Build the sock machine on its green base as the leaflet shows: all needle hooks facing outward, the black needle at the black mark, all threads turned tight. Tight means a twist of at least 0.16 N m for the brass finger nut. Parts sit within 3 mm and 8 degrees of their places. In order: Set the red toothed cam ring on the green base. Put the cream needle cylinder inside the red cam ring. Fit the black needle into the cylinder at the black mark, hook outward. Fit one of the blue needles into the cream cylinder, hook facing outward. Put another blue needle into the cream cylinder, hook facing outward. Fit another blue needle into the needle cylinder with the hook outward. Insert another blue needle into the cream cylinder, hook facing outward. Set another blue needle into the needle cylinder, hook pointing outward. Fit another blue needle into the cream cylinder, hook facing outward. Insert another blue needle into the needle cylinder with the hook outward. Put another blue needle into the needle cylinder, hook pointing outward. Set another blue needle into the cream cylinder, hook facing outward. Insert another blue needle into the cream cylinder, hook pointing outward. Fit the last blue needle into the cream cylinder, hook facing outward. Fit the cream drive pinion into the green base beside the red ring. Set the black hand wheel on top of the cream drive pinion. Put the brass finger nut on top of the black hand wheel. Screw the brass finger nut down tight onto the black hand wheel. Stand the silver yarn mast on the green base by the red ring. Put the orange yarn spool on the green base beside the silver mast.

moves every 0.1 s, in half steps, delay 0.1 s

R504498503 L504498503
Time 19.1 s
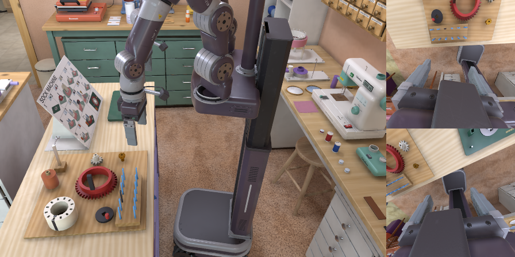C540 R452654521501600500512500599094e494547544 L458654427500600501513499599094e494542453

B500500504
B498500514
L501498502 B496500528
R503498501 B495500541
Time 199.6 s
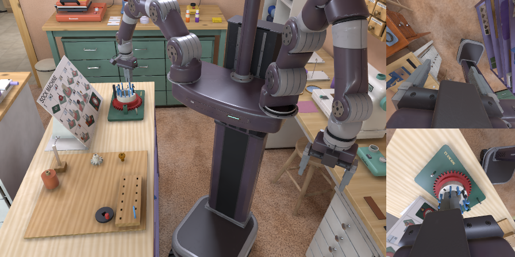C540 R417701592500600500591499459004e447593557 L587654383499600500414499551094e579543426

R501508497
R501508497
R501508497
R501510497
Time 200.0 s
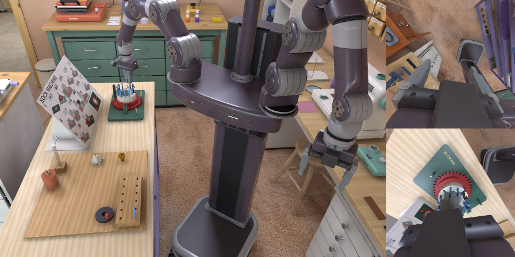C540 R417703592500600500591500459004e447594557 L587654383499600500414499551094e579543426

R501510497
R501508497
R499508498
R499508498
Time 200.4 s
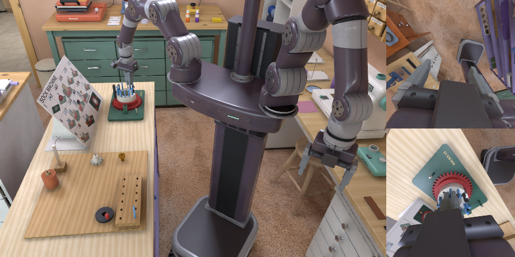C540 R417705592500600500591500459004e447596558 L587654383499600500414499551094e579543426

R501508497
R501510497
R501508497
hold
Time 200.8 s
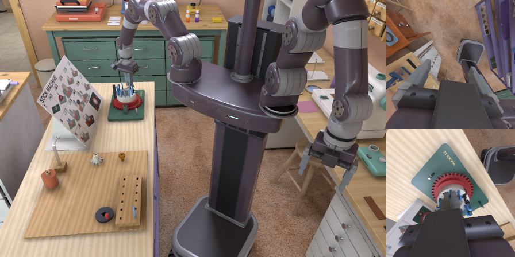C540 R417707592500600500591500459004e446598558 L587654383499600500414499551094e579542426

hold
R501506497500502500500
hold
R501504497500500500500
hold
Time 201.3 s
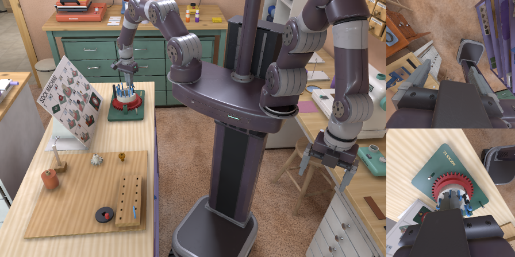C540 R417707592500600500591500459004e446598558 L587654383499600500414499551094e579543426

R500500500500500500500
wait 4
R500498500
hold
hold
R502498499500500500510
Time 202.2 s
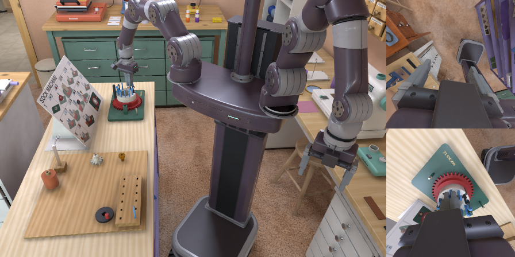C540 R417707592500600500591500459004e446598558 L587654383499600500414499551094e579543426

R501498497500500500506
hold
hold
hold
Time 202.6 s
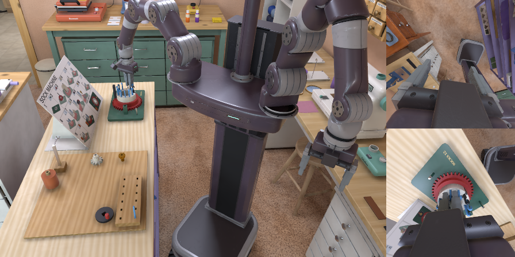C540 R417707592500600500591500459010e446598558 L587654383499600500414499551094e579543426

R502492499
R502482499
R502468499
R501456493500496500500
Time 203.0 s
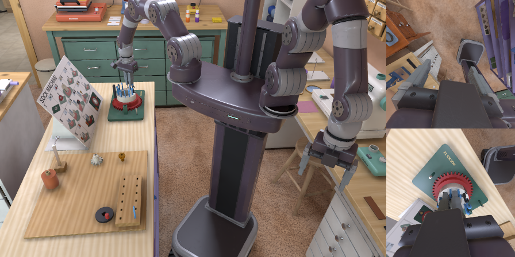C540 R417705592500600500591500459010e447596558 L587654383499600500414499551094e579543426

R505456470500484500500
R512460443500470500500
R519470412500454500500
R521478389499440498500
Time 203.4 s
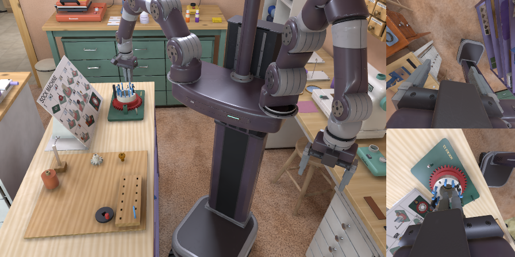C540 R418696584500600500596501473010e448587553 L587654383499600500414499551094e579543426

R524486377499432498500
R525490376499432498500
R527492375497432499500
R527494375497432499500
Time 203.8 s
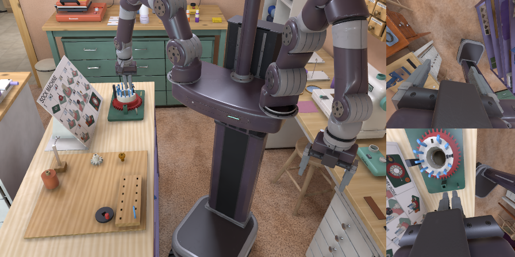C540 R423693559500600501598500521010e448576540 L587654383499600500414499551094e579542426

R525498376497432499500
R525498376497432499514
R527500375497430499500
R527500375497430499500
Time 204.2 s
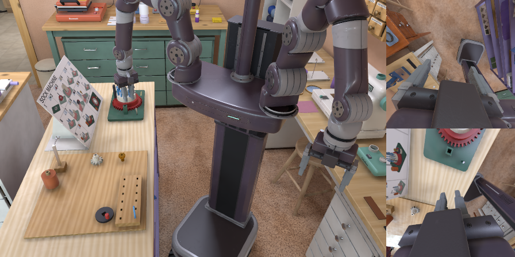C540 R428693533500600501576500565024e448570526 L587654383499600500414499551094e579542426

R525500376497432499500
R525502376497432499500
R527502375497432499500
R528502377497432499500
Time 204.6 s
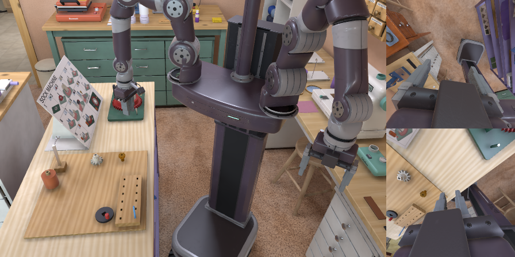C540 R434693508500600501536499593024e447568509 L587654383499600500414499551094e579542426

R525502376500432500500e532504408 Le502500499
R524502377500432500500e539508412
R525500374498430501500e533506414
R532504375497430499500e522508413
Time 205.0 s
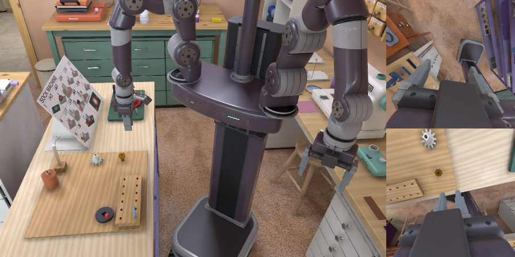C540 R438694482500600502487498599024e452569490 L587654383499600500414499551094e579542426

R529506374496432497500e526512418
R527506375496432497500e529514423
R527506375497432499500e527516424
R528506377497432499500e526518427
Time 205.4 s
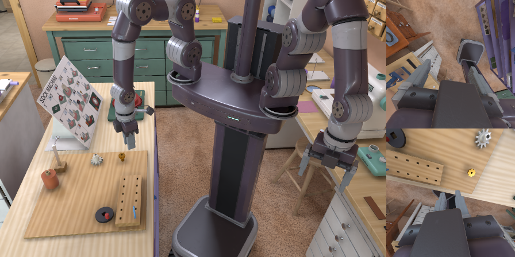C540 R444695456500600501441499581024e457571472 L587654383499600500414499552094e579543426

R528508377496432497500e524524432
R526510378496432497500e527532437 Le501500502
R526512378497432499500
R527514379497432499500
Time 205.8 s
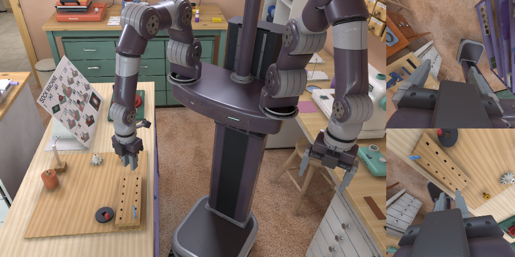C540 R449697430500600501410499543024e463576457 L587654382499600500414499552094e579543426

R526518382497434499500
R525524389497438499500
R519530412497450499500
R513532440497466499500
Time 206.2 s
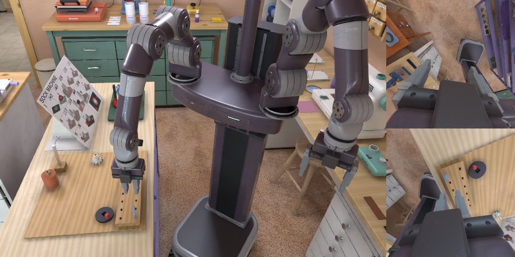C540 R454701406500600501400500499024e468586444 L587654382499600500414499552094e579543426

R506532472497482499500
R503526492
R501516502
hold
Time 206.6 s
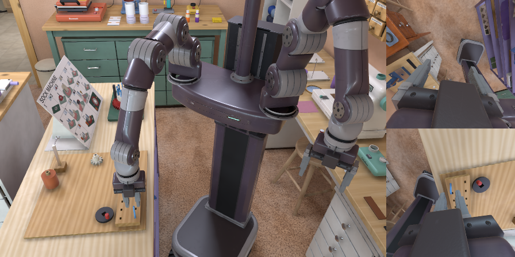C540 R455707401500600501401501488024e468594439 L587654382499600500414499551094e579543426

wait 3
R499498503
hold
R498498505
R498498505
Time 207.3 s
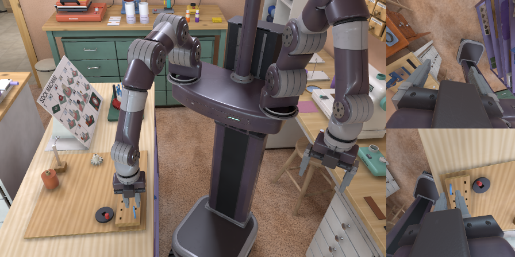C540 R455708401500600500401500488024e468594439 L587654382499600500414499551094e579543426

hold
R499498503
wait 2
R501518502
R501534502
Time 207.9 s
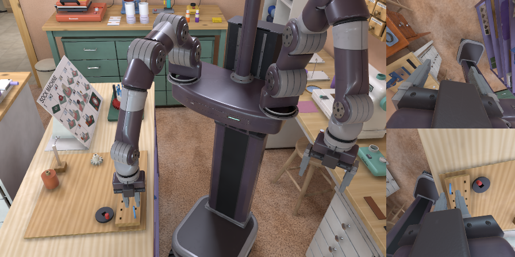C540 R455708401500600500401500488024e468594439 L587654382499600500414499551094e579543426

R501538502
R500528500498502501500
R499516503
R500504504500500500476
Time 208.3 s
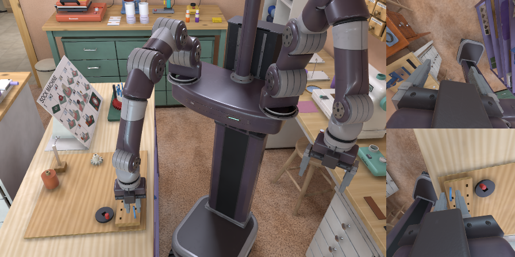C540 R455715401500600500401500489024e468600437 L587654382499600500414499551094e579543426

hold
hold
hold
R499496503
R499488503
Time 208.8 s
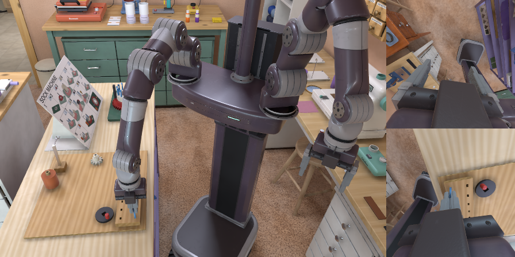C540 R455716401500600500401500488004e468601437 L587654382499600500414499551094e579543426

R501480502
R501466502
R498456505
R492450529
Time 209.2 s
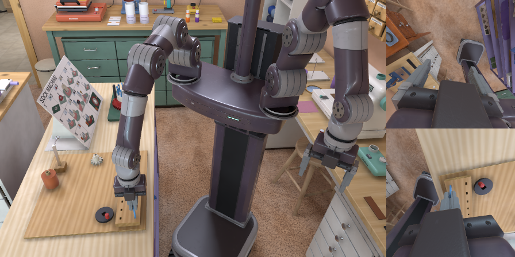C540 R455710401500600500401500488004e468597438 L587654382499600500414499551094e579543426

R486452558
R478454591
R471458617
R469464631
